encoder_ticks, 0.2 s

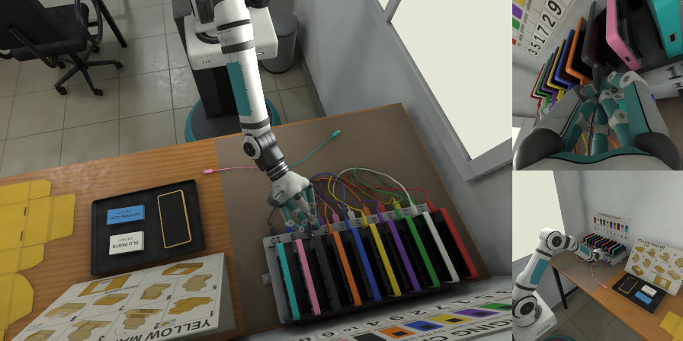R joints -7 38 102 147 33 33, 811 165 916, 85 40 -34, -38 2 -92, 3, tips 0 -9 150, 21 -6 144, 9 -5 148, 6 8 149, -3 2 149. Torso joints 564. Base. Camera 921 6 1599, -39 5 -92, 18 98 -2
1972,2480,3204,3715,2427,2421,3,0,-9,150,21,-6,144,9,-5,148,6,8,149,-3,2,149,564,0,0,2048

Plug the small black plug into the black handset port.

1972,2480,3203,3714,2427,2421,7,0,7,141,14,-4,141,-7,-11,140,8,-11,140,13,3,140,564,0,0,2048
